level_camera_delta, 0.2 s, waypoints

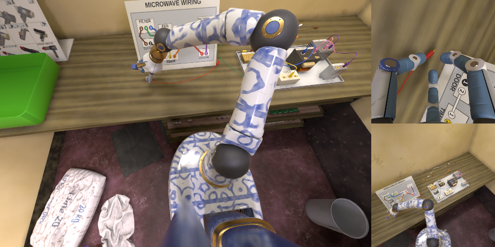R -190 545 514, -48 85 21, -4 -26 96, 28, tips 0 -22 147, 19 11 146, -19 11 146. Base. Head -7 66. Camera 1455, 0 91 41, 100 0 0

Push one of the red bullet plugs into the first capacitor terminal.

R491511506500499501500t500499500i500500500m500500500 B500500500
